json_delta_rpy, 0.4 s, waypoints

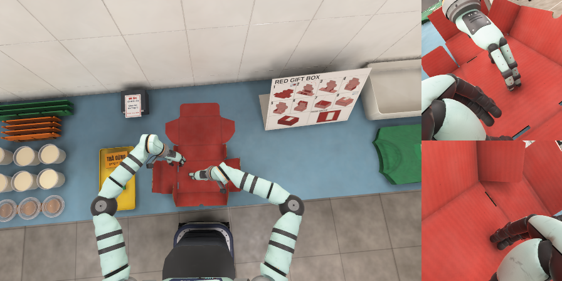R 515 -14 813, 10 2 -100, -1 100 2, 78, tips 13 -6 104, 18 85 105, 3 85 105. L 567 102 850, -30 6 -95, 1 100 6, 23, tips 13 -21 104, 17 -58 105, 3 -57 105. Base. Camera 429 -63 1990, 21 0 -98, -2 -100 0

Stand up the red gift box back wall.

{"right": {"position": {"x": -0.6, "y": -0.2, "z": -5.8}, "rotation": {"roll": -1.0, "pitch": 0.6, "yaw": 0.0}, "grip": 0.98, "thumb": {"thumb_x": 0.9, "thumb_y": -0.1, "thumb_z": 0.0}, "index": {"index_x": -0.6, "index_y": 0.1, "index_z": 0.3}, "middle": {"middle_x": 1.3, "middle_y": 2.8, "middle_z": 0.1}}, "left": {"position": {"x": 54.1, "y": 5.1, "z": 10.0}, "rotation": {"roll": -0.2, "pitch": -7.9, "yaw": 0.0}, "thumb": {"thumb_x": 0.6, "thumb_y": 0.6, "thumb_z": 0.0}, "index": {"index_x": 0.0, "index_y": -0.1, "index_z": 0.0}, "middle": {"middle_x": 0.0, "middle_y": -0.6, "middle_z": -0.6}}, "base": {"forward": -0.6, "left": -0.3, "turn_left": 0.0}}
